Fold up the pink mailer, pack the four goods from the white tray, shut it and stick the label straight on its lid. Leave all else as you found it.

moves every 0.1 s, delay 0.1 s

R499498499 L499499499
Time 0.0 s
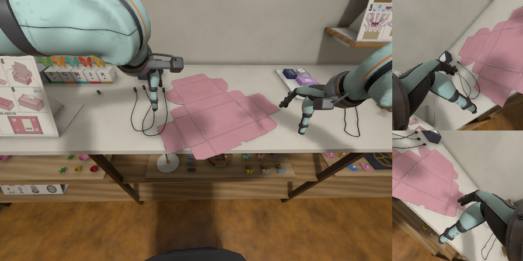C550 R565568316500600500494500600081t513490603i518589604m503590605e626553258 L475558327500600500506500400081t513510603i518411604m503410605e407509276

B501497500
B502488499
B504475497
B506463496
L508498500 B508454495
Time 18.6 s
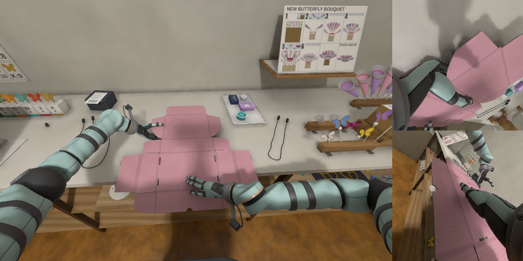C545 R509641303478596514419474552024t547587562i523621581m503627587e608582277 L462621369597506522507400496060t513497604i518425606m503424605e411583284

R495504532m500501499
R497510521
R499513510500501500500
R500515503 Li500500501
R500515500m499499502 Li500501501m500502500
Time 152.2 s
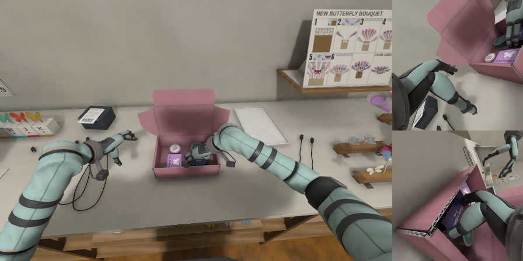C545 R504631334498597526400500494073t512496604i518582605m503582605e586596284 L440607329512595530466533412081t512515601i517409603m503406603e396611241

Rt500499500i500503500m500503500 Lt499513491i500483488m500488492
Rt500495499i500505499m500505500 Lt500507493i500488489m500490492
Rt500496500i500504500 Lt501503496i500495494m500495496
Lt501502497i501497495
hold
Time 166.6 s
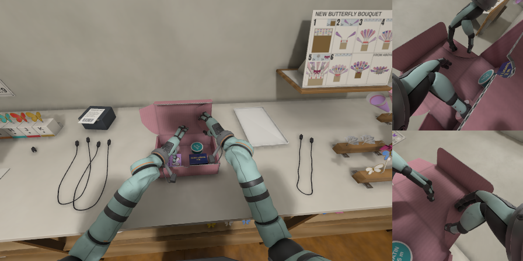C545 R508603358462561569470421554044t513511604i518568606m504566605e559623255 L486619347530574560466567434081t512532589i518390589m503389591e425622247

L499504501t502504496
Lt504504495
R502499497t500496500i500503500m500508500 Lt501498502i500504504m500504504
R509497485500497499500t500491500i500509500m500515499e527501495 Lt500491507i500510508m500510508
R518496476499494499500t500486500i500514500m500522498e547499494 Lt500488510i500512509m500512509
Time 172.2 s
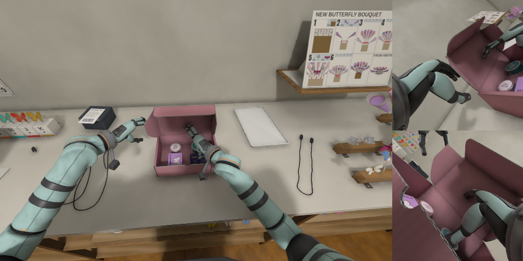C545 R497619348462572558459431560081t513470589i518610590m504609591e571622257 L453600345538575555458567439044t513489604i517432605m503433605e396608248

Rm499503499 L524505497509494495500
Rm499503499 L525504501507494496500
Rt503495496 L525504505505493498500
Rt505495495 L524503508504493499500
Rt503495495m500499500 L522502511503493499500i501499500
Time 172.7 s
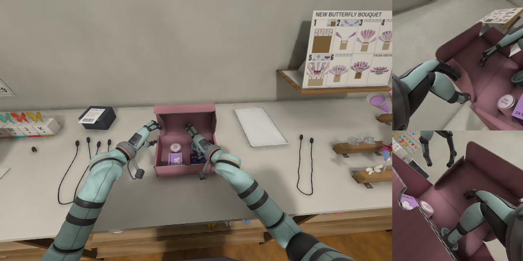C545 R497619348463573557458432560081t513468590i518610590m503612590e571621258 L465602345536563569471577444043t513489604i517434606m503433605e416622241

Rt502496495 L519501515501492500500e535506508
Rt503496495 L517501518500492500500i501498499e528501512
Rt500496495 L512500520500495500500e516497516
L507499522i500497499e501493520
Rt500496496 L503499516i500499500e496493516
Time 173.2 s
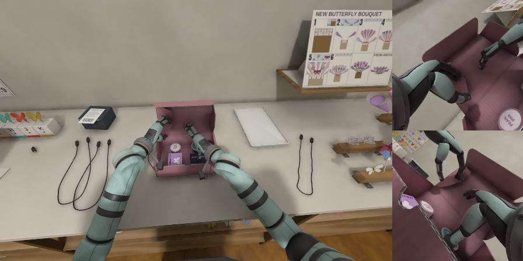C545 R497619348463573557459432560081t513469588i518610590m503611590e571621257 L472603354529561574478579443043t513489604i519433605m503434605e431624245

Rt502496496 Li499500500m500497500e497497507
L501498501m500496501
hold
Rt503496497 Lm500495501
hold
Rt503496497 Lm500495501
Lm500495501
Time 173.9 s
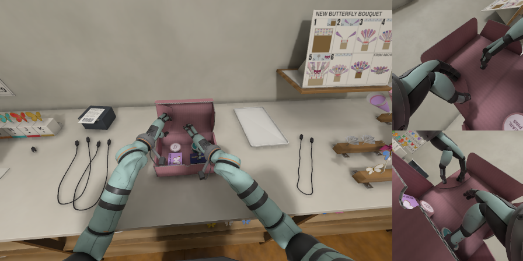C545 R497619348463573557459432560081t513469588i518610590m503611590e571621257 L473603357528562574478579443043t513489604i518432605m503434605e430622249

Lm500494501
hold
Lt500501500i500499500m500493501
Rt503496498 L497499491500502500500t500507500i500494500m500487501e486500495
L491498477500504500500t500512500i500488500m500480500e470500486
Rt502496498 L482496473498508501500t500516500i500484500m500476498e453493487
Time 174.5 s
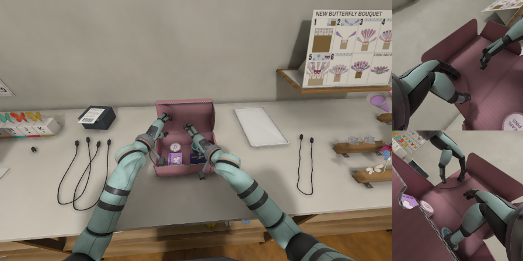C545 R497618348463573557459432560081t514468588i518610590m503611590e571621257 L472602355529561573477579443048t513491604i518431605m504428606e428622248

Rt503496497 L475495477494511503500t500516499i500485499m500475496
Rt501497497 L470494485491512504500m500481496
Rt501497497 L467493492489512506500i500496499
Rt502497497 L469495495485512510500m500498499
Rt501497496 L473500496481512514500m500509502
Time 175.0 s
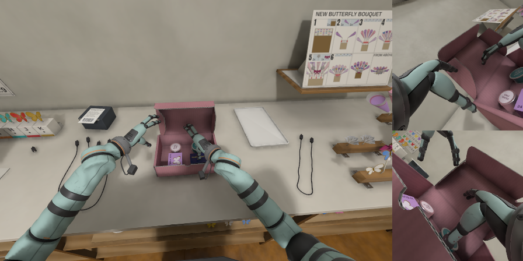C545 R497618348463573557459432561081t513468589i518610590m503611590e571621258 L459600345537571560462570440081t513510603i518412604m504397602e397610247

Rt503497496 L476503496478512517500m500513503
Rt500497496 L477504496477513518500m500511503e477445523
Rt499497497 L482506496481516518500e491460523
L489509496485521517500e502474524
L494511496487524516500
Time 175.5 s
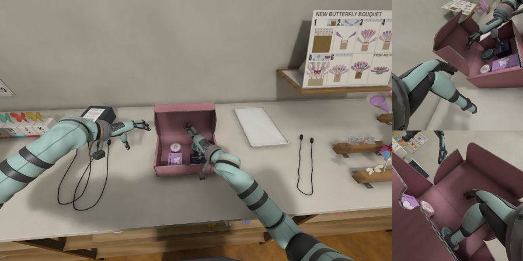C545 R497619348463573557459432561081t512469588i518610590m503611590e571621257 L446604341521595522431530435081t513511603i518411604m504409605e380581258

Rt500497497 L497511497488524515500
Rt501497497 L506513499492517511500
L518516501497507505500
Rt502497498 L519515501
L514510500500500500500
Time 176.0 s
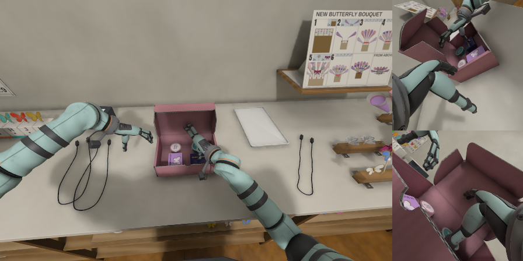C545 R497619348463573557459432561081t512469588i518610590m503611590e571622257 L447613340503600502409504459081t513510603i518411604m504410605e387577270

L508508500
L503507500
L501507500
hold
Rt502496497
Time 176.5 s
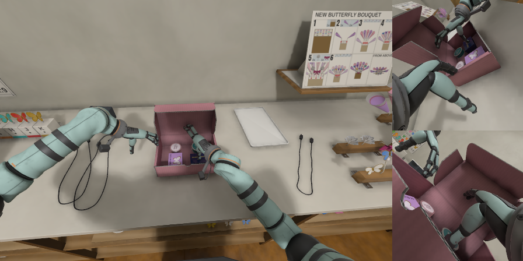C545 R497619349463573557459432560081t512469589i518610590m503611590e571622258 L450616340505600503409505459081t513510603i518411604m503410604e389580271

hold
Rt502498499i500499501m500499501
R502494502498500499500t501506506i500493506m500493506
R502479503494500496500t501511509i500488510m500488510 Lm499499502
R510468490494500497500t500511508i500487509m500488509
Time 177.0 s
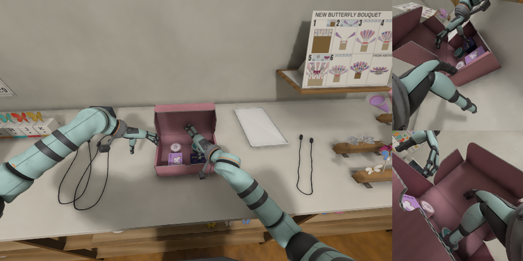C545 R497618349464575555458434562081t513469590i518608591m503609592e571621259 L450616341505600503409506459081t513510603i518411604m504411604e389580271

R522467470496502498500t500508506i500486509m500488508
R525467461496503498500t500505503i500485507m500487506
R522465461495504497500t500504502i500486505m500487504 Lm498498501
R511458468490506494500t500505502i500486502m500488502
R500450475483508491500t500507504i500491500m500489501e460483545
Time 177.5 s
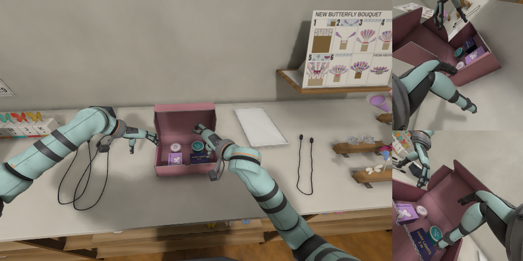C545 R506601334470582549457443570081t513482600i517585606m503589605e575621257 L450616340505600503409506459081t513510603i518411604m503411605e388580270

R492448485481509490500t500508504i500494499m500488500e453465565 Lm499497501
R488449496481510490500t500510503i500492499m500488500e448452565 Lm499497501
R485453508484510491500t500512502i500492500m500489500e452446555 Lm499497501
R483461523489508493500t500512501i500496500m500495500e476444547
R484475537492505496500t500511500i500497500m500497500e502447540 Lm498497500
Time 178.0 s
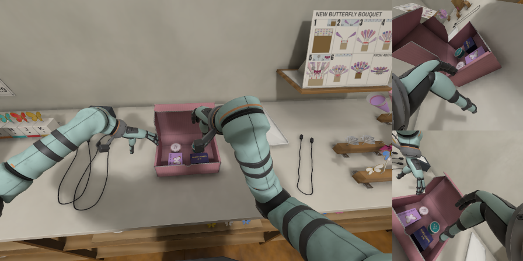C545 R503578327488596526463472588068t513492604i517572605m503572605e552602286 L450615340506600503409506460081t513510603i518411604m504411606e389580270

R487489548t500508499e512459528 Lm498497500
R488497555t500509500e507470517
R487500557t500502500i500496500m500498500
R489500546i500499500m500499500
R496500524t499500500
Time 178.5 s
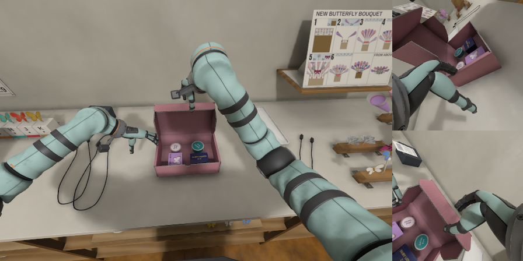C545 R494570353495599515467484593046t513509605i517567606m503568605e552580300 L450615340505600503409506460081t513510603i518411604m504411605e388580270

R501499507502500501500t500508499i500496499m500498499 Lm498496501
Rt500501500i500501500m500501500
Rt500502500m500501500 L502506500
Lm498496500
R501500501
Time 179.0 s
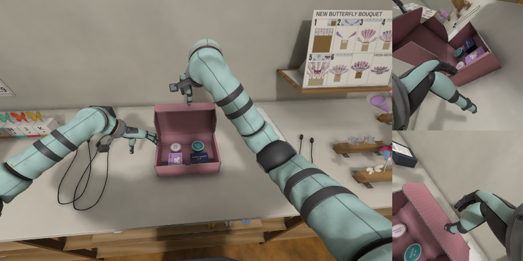C545 R493570359495598517467482593044t513511605i517567605m503567605e552578301 L450615340506600503409506460081t513510603i518411604m504411606e389580270

R502501501
R503501501
hold
hold
R501501500
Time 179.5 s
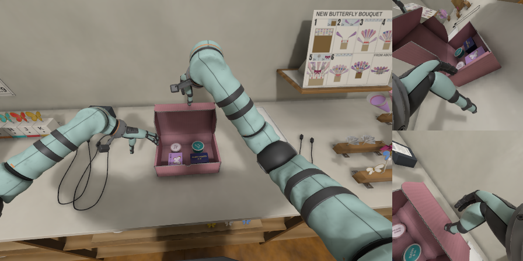C545 R493570359495598517467482593044t513511605i517567606m503567605e552578301 L451615340506600503409506460081t513510603i518411604m503410605e389580270

R501512499
R501524497
R502528493501500500500
R502526489502500501500
R503518481504500502500
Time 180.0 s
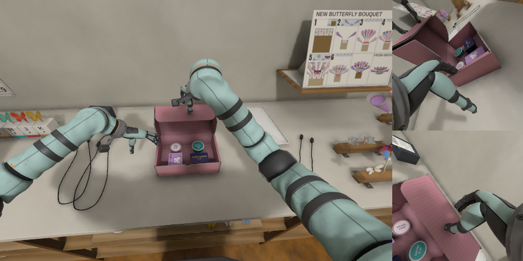C545 R493580357495598518468481593043t513511605i517567606m503567605e554584298 L451616340506600503409506460081t513510603i518411604m503410605e389580270

R504511473507500503500
R504510470510500503500
R504511470511500504500t500499500
R504515472513500505500
R503517475514500505500i501497500
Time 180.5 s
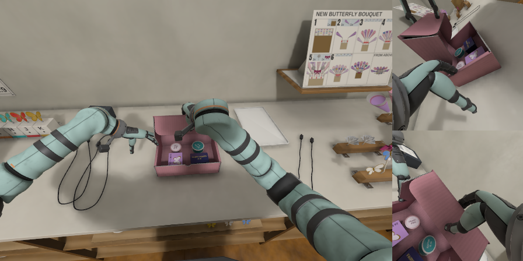C545 R494587343489593535469463588045t513511605i517570606m503568605e561598289 L451616340506600503409506460081t513510603i518411604m503410605e389580270

R502511484509500504500
Lm499498501
Rt500501500i500499500
Rt501506500i500497500m500498500
R501501500501500500500t501510499i500494499m500497499e505498501
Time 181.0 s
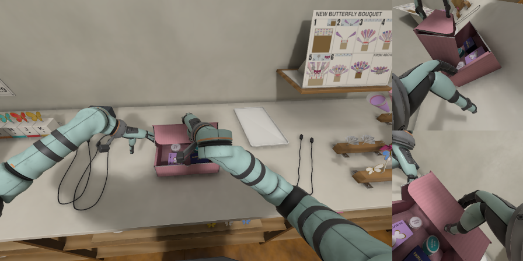C545 R494590338485588545471453583046t512510605i518570606m503568605e567605283 L450615340506600503409506459081t513510603i518411604m503410605e389580270

R502507495505500501500t501512498i500493499m500496499
R502513490509500503500t501509499
R502516488511500504500t500505500m500497500
R502517488512499505500t500501500i500497500m500499500
R502518490511499504500t500499500i500498500
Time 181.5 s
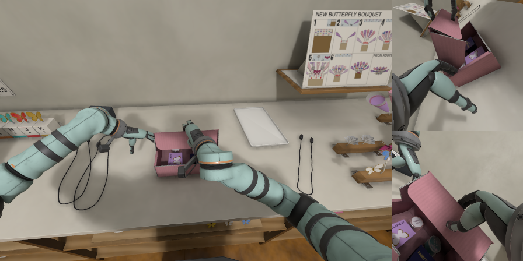C545 R495595334482580557474440576035t513517604i518566605m503564604e573608279 L450616340506600503409506459081t513510603i518411604m503410605e389580270

R502519492510500504500i500499500
R502519493509500504500t500498500i500500501
R501519493509500503500m500501500e512505487 Lm500498501
R501520494507500502500
R501519495505499502500m500500501
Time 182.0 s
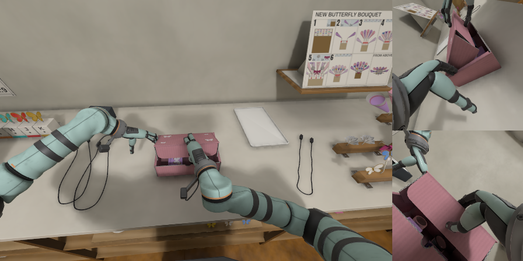C545 R495605329477567570478426564039t513515604i518567606m503565605e580612270 L450616341506600503409506459081t513510603i518411604m503410605e389580271

R502517494498500500500t500499501
R502514492491500497500t500499500i500500499
R502510491487500495500
R502507492485500494500 Lm499498500
R502508493483500494500e490503502
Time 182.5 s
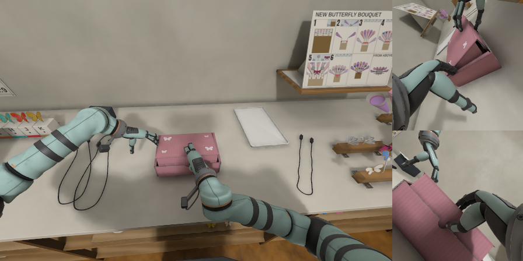C545 R495612325480576562475435572038t513517604i518568605m503567606e581615265 L450616340506600503409507459081t513510603i518411604m504410606e389580270

R502511493483500494500e490502502
R501514496487500495500t500493501m500500499
R501515498490500497500
R501509499494500498500
hold
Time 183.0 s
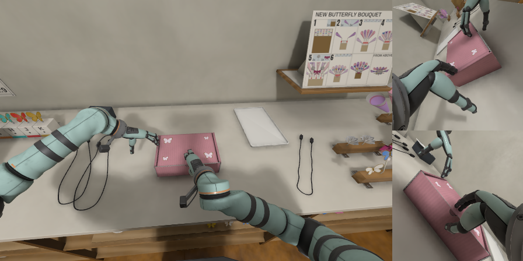C545 R496619321486590541470456585044t513512604i518568605m503569605e576617265 L450616340506600503409506459081t513510603i518411604m503410605e389580270

R501501501t500499500 Lm499499501
R501499501m501497500 L501499501500500500500
Ri500499501
Rm501496501 Lm500499500
R501500499m500497501
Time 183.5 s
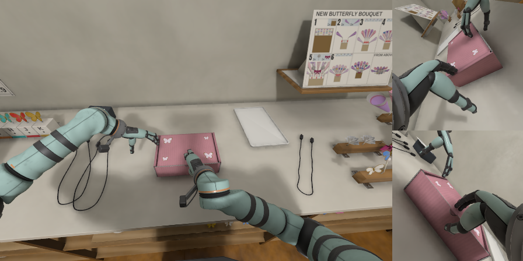C545 R496619321487590541470457585044t513511604i518568605m504569605e576617264 L451615340507600504409507460081t513510603i518411604m503409606e388580269

Lm500501500
hold
R500501499499500501500i500500499m500496500 Lm501501500
R499502498 Lm501501500
Lm501502500
Rm501495500
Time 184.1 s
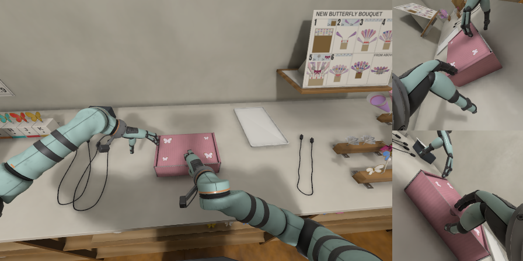C545 R495619320486590541470457585045t513511604i518567605m503570605e575617264 L450616340506600503409507459081t513511603i518411604m503409605e388580270

Rm501494499 Lm501502500
Rm501493499
R500497500t500496500i500504501m501498500 L500495499t500497501i500501501m501505500
R500484499t500490500i500510500m501504500 L500480499t500492501i500507501m500510500
R504472501498497499500t500485500i500514500m501513500 L494468501501498499500t500490501i500510501m500513500
R516473506496490496500t500483499i500513500m500520500e515484518 L475472506506490496500t500489500i500510500m500513500
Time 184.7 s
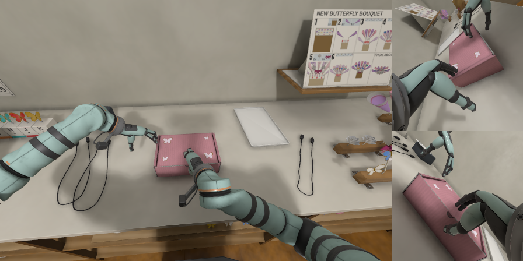C545 R496615320486591540470458586055t513505605i518574605m504571605e574617264 L450610340506600504409507459076t513505604i518416605m504417605e388578270

R529479510494484493500t500487499i500509500e537472524 L456481511511483493500t500488500i500511500m500513500
R539484514492478491500i500507499m499509500 L445487514514479491500t500488500i500513500m500512500
R544487516490475489500 L440490516514477491500t500487500i500513500m500512500
R546488517489474489500 L439490517515476491500t500488500i500512500m500512500
R546488518489474489500e540450510 L438492517515476491500t500489500i500511500m500505500
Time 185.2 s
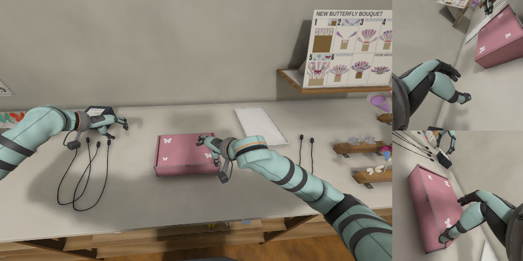C545 R514606326490597522435477572081t513490603i518588605m503589606e594600274 L424601349515595528431530435039t513488605i518434605m504437605e377577256

R546487518489474489500e527456509 L438496517515476490500t500495500i500505500m500505500
R546487518489474489500e517462510 L438501517516476490500t500497500i500504500
R545488518489474489500e508466513 L438503517516475491500t500500499i500501500m500501500
R539490516490478491500e501473513 L439503517515475491500t500492498i500506499m500502499
R523493509494488495500 L442503516515476491500t500498500i500501500m500501500
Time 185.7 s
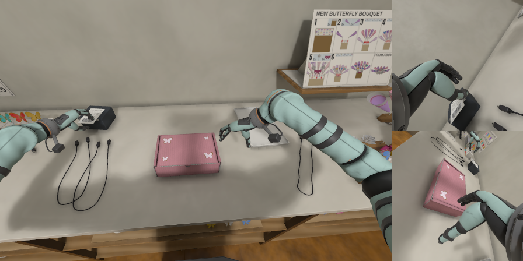C545 R538601335505600500406505534081t513490603i518589604m503590606e608578280 L390600360512580559472560425025t513480604i518443605m504443605e375584245

R508497502498496498500 L450503514513479492500t500494499i500504499m500502499
L469503507508487496500t500503501i500498501m500499501
L488501502504494499500t500502501m500499501
hold
Li500499500
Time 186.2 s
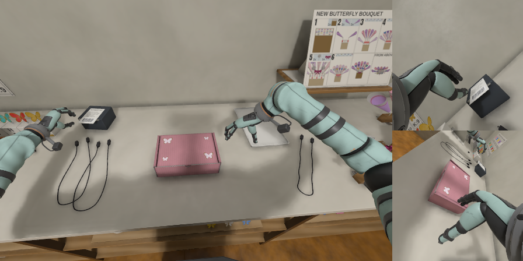C545 R542600336508600497404509527081t513490603i518589604m503590606e608574281 L372601365503569573496573431022t513478604i518444606m504443605e380592246

hold
hold
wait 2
R501498498
R501498497 L501498498
R500498498
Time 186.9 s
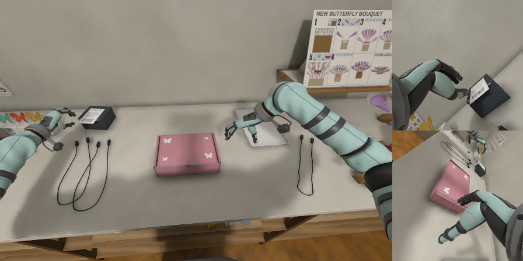C545 R542600336508600497404509527081t513490603i518589604m503590606e608574281 L372601366503569573496573431023t513478605i518443605m504443606e380592246

hold
hold
L499513504504501500500
L497528509508501499500
L497535511509501499500
L499535512509501500500
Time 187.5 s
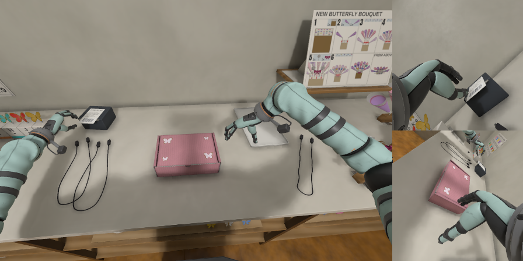C545 R542600336508600497404509527081t513490603i518589604m503590606e608574282 L371607368504564576496577436023t513478605i518443605m504443606e388599250

L502523518506500500500
L503508523
L502500522
L502499517
L501498508
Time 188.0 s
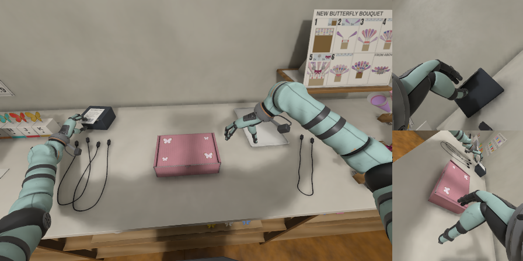C545 R542600336508600497404509527081t513490603i518589604m503590606e608574281 L372617378506557582496582443023t513478605i518443605m504443606e402598268

L501497501
hold
L500498498500500500500
hold
hold
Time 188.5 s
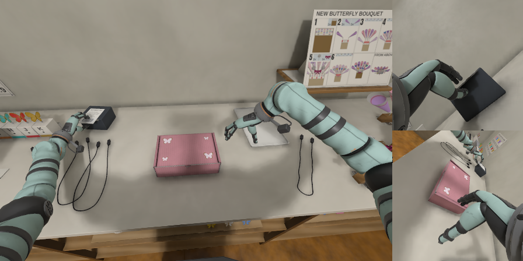C545 R542600336508600497404509527081t513490603i518589604m503590606e608574281 L372618381505558582496582443023t513478605i518443605m504443606e403594272

hold
hold
L501497498
hold
L501497498
hold
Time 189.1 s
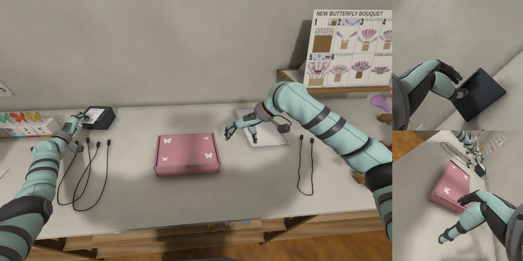C545 R542600336508600497404509527081t513490603i518589604m503590606e608574281 L372618381505558582496582443023t513478605i518443605m504443606e403594272

hold
Lt500496500i500503500m500504500
Lt500494500i500506500m500506500
Lt500494500m500506500
Lt500495500i500506500m500506500
Lt500495500i500506500m500506500
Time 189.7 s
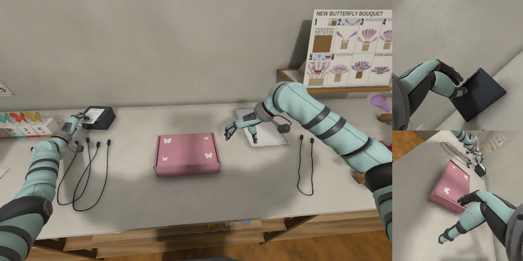C545 R542600336508600497404509527081t513490603i518589604m503590606e608574281 L372617381505558582496582443013t513474605i518448606m504448606e403594271

Lt500495500i500506500m500506500
Lt500495500i500507500m500506500
Lt500494500i500501500m500501499
Lt501492497i500506497m500505497
Lt501491497i499507497
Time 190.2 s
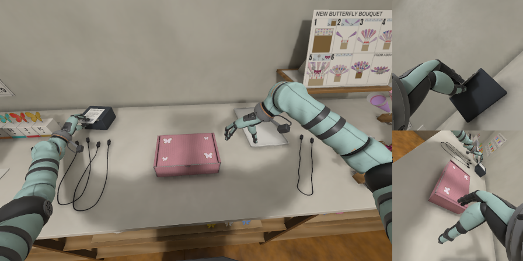C545 R542600336508600497404509527081t513490603i518589604m503590606e608574282 L372617381505557582496582443004t513470606i518453607m504453607e403594272

Lt501490497i499511497m500508498
L501500498t501491497i499511497m500508497
Lt501491497i499511496m500508497
Lt501490496i499512495m501509496
Lt501489496
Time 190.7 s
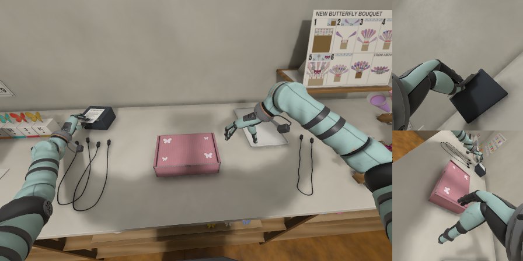C545 R542600336508600497404509527081t513490603i518589604m503590606e608574282 L372617381505557582496582443000t513466604i518454606m503453607e402594272

L500500496t502488496i499513495
L499495486t501487495
L498489473t502487495i499514494m500510495
L498484465t502485493
L499482465t502483493m500507497
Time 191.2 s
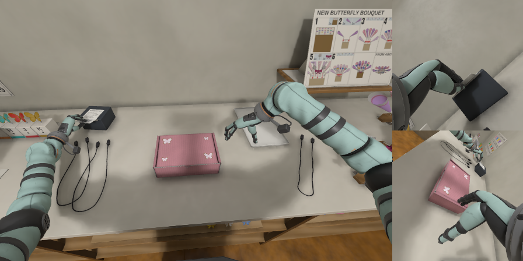C545 R542600336508600497404509527081t513490603i518589604m503590606e608573280 L371615375505558581496582442000t512465604i517456606m504456606e400601262

L500480465t502481491
L500478465e476502459
L499474466t503479490i499513494e472494458
L500469467i499514494m500507496
L508461476t503478489
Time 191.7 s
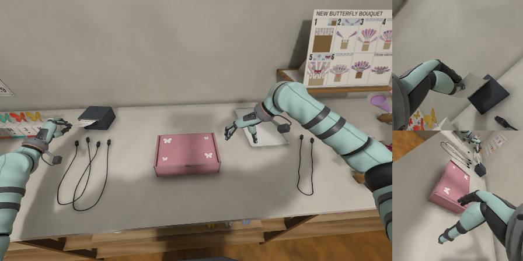C545 R542600336508600497404509527081t513490603i518589604m503590606e608574281 L370604357505558581496582442000t513464604i518457605m503456606e388604240

L520456488t503477489i498515493m501508496e454439477
L531470494501501500500e452412489
L533489494501500500500t503476488i499517492m501508496e471427501
L530498495t503475487i498518491e490461506
L531498497t504474486m500509495
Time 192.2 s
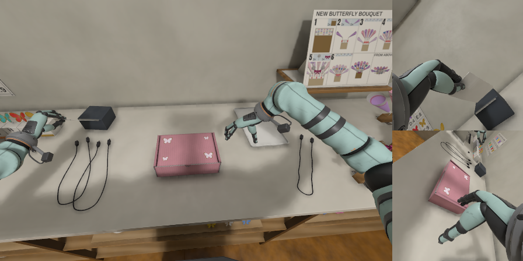C545 R542599336508600497404509527081t513490603i518589604m503590606e608574282 L380589350504557582497582443000t513464604i517457606m504457606e367572230

L542496497501499500500t504473485i499519490
L557496496
L564495495500499500500t504472483i498520489m502510494
L565495495500499500500t505471483
L565496496501498500500t505470482i498521488
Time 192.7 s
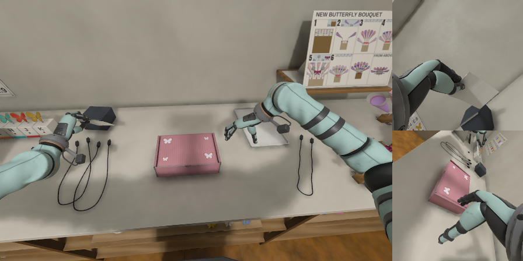C545 R542600336508600497404509527081t513490603i518589604m503590606e608574282 L406589349503556583498583444000t512464604i517457606m502457605e367567237

L565496496
L565495496501499500500i498522488m501511494
L564496495
L565497495501499501500e539537537
L565498496501498501500
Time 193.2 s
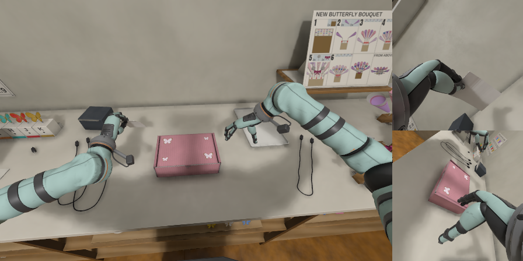C545 R542600336508600497404509527081t513490603i518589604m503590606e608574281 L441587346500555584500584445000t513463604i518457605m506457606e379581255

L565498496501498500500
L564498495
L564498495500499500500
L563498495501498500500
L558500495t504469481
